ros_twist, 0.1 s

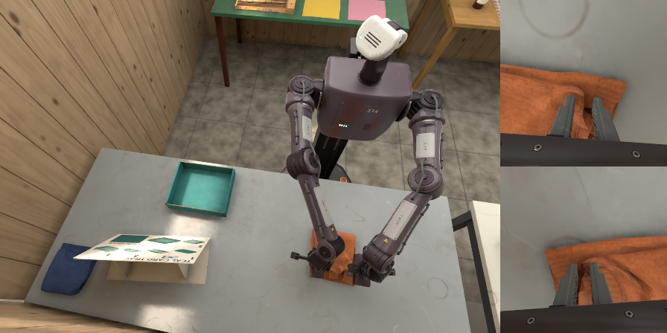R 622 -54 41, -9 14 -99, -100 -2 9, 15. L 621 82 41, -9 -14 -99, 100 1 -9, 22. Base. Camera 840 -258 1231, -46 -11 -88, -18 98 -3

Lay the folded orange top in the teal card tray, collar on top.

right_twist: {linear: {x: 0.062, y: -0.003, z: 0.007}, angular: {x: 0.03, y: -0.27, z: -0.01}}
right_gripper: {position: 0.026}
left_twist: {linear: {x: 0.062, y: 0.006, z: 0.014}, angular: {x: -0.01, y: -0.21, z: 0.06}}
left_gripper: {position: 0.026}
cmd_vel: {linear: {x: 0.000, y: 0.000}, angular: {z: 0.00}}
